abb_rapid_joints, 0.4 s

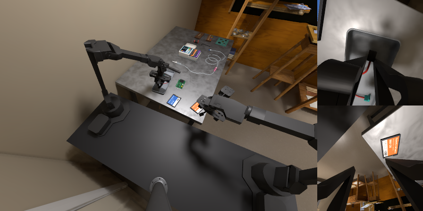R joints 78 12 93 -26 82 107, 230 -106 978, 40 -19 -90, 41 91 -1, 61. L joints 36 10 110 -1 60 36, 362 257 892, 1 1 -100, -1 100 1, 13. Camera -145 29 1492, 48 23 -85, 43 -90 0
T_ROB_R: MoveAbsJ [77.7,12.4,93.0,-25.9,81.8,106.9], vmax, fine, tool0;
T_ROB_R: g_MoveTo 61.0;
T_ROB_L: MoveAbsJ [35.6,9.6,110.5,-0.8,59.6,36.4], vmax, fine, tool0;
T_ROB_L: g_MoveTo 13.0;

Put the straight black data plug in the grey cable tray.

T_ROB_R: g_MoveTo 61.5;
T_ROB_L: MoveAbsJ [35.9,10.9,113.0,-0.8,55.6,36.9], vmax, fine, tool0;
T_ROB_L: g_MoveTo 3.0;
